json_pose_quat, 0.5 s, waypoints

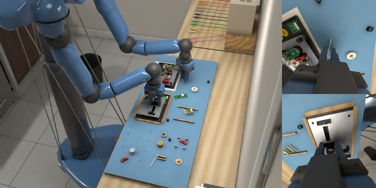R 413 -7 63, 0 0 -100, -100 0 0, 36. L 515 239 47, 0 0 -100, 86 -52 0, 16. Base. Camera 821 -1246 1400, -26 67 -70, 95 30 -7
{"right": {"position": [0.413, -0.007, 0.063], "rotation": [0.002, -0.707, 0.707, -0.001], "gripper": 0.036}, "left": {"position": [0.515, 0.239, 0.047], "rotation": [0.000, 0.871, 0.492, 0.000], "gripper": 0.016}, "base": [0.000, 0.000, 0.000]}

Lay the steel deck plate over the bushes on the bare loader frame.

{"right": {"position": [0.415, -0.007, 0.063], "gripper": 0.000}, "left": {"position": [0.514, 0.237, 0.041], "rotation": [0.001, 0.872, 0.489, -0.002]}, "base": [-0.001, 0.000, 0.000]}
